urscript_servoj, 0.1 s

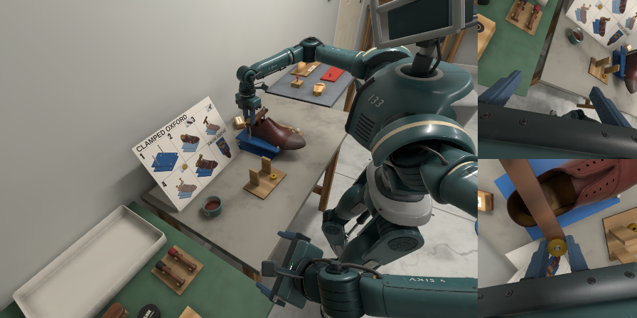R joints 91 43 -96 86 -89 85 167, 522 -238 1011, 0 0 -100, -82 57 0, 28. L joints 54 121 -74 122 -35 37 -38, 332 412 1077, 56 -48 -68, -29 -88 38, 110. Torso joints 469. Base. Camera 296 684 1634, 23 -71 -66, -97 -23 -9
servoj([1.5894, 0.7559, -1.6750, 1.5062, -1.5525, 1.4788, 2.9215]) # right
rq_move(190) # right
servoj([0.9445, 2.1083, -1.2940, 2.1355, -0.6125, 0.6538, -0.6629]) # left
rq_move(0) # left
set_torso([0.469])
set_base([0.000, 0.000, 0.0000])

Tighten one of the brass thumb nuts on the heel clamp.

servoj([1.5893, 0.7560, -1.6748, 1.5064, -1.5527, 1.4789, 2.9182]) # right
rq_move(162) # right
